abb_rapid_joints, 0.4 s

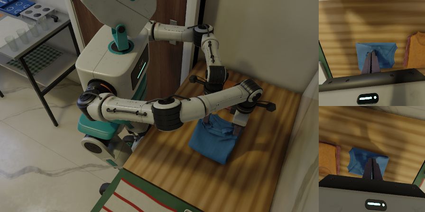R joints 112 12 -115 62 -61 79 53, 581 -81 139, 5 6 -100, -17 -98 -7, 4. L joints 96 2 -83 77 94 -99 69, 448 -51 140, 0 0 -100, 13 99 0, 2. Torso joints 292. Base. Camera 448 -741 1013, -19 62 -77, 96 28 -1
T_ROB_R: MoveAbsJ [111.9,12.2,-115.3,62.2,-61.0,78.7,53.1], vmax, fine, tool0;
T_ROB_R: g_MoveTo 4.0;
T_ROB_L: MoveAbsJ [96.3,1.8,-82.9,77.4,94.4,-98.7,68.8], vmax, fine, tool0;
T_ROB_L: g_MoveTo 2.3;
Set_torso [292.0];
Set_base [0.0,0.0,0.0];

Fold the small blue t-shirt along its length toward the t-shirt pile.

T_ROB_R: MoveAbsJ [113.6,18.6,-116.5,68.1,-61.8,78.1,55.8], vmax, fine, tool0;
T_ROB_R: g_MoveTo 6.3;
T_ROB_L: MoveAbsJ [96.3,-3.3,-82.7,73.2,93.6,-98.3,65.8], vmax, fine, tool0;
T_ROB_L: g_MoveTo 0.0;
Set_base [0.0,0.0,3.4];
